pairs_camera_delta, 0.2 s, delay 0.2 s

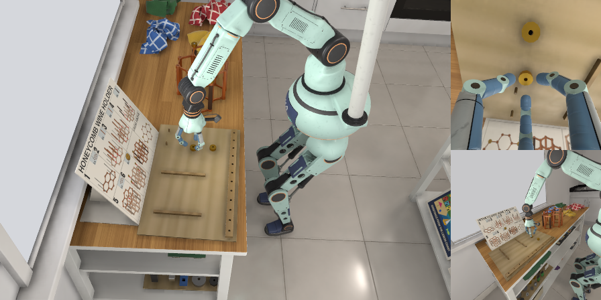R -121 -28 1539, -5 66 75, -37 68 -63, 37, tips 0 -27 147, 23 13 146, -23 13 147. Base. Camera 1189, 6 -66 -75

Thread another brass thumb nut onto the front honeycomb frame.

position x=+0 y=+7 z=+7 rotation rx=+0.0 ry=-0.4 rz=+0.2 grip=-6 thumb thumb_x=+0 thumb_y=+5 thumb_z=+0 index index_x=-4 index_y=-2 index_z=+0 middle middle_x=+4 middle_y=-3 middle_z=+0
